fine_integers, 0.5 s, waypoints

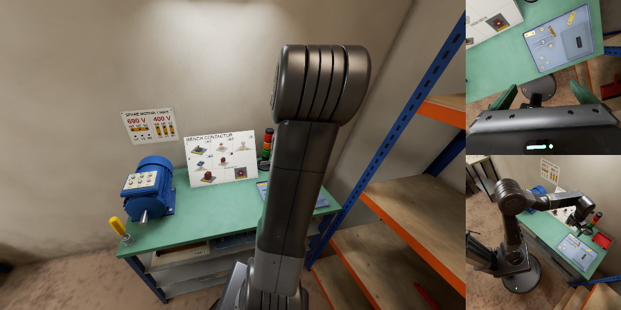R 518 36 337, -1 0 -100, 31 -95 -1, 110. Base. Camera -88 34 739, 75 31 -59, 38 -93 0
51776,3626,33726,-30979,-4865,161,11000,0,0,0

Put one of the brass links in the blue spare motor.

64005,-3437,25996,-30007,-9242,15,11000,3,-10,0
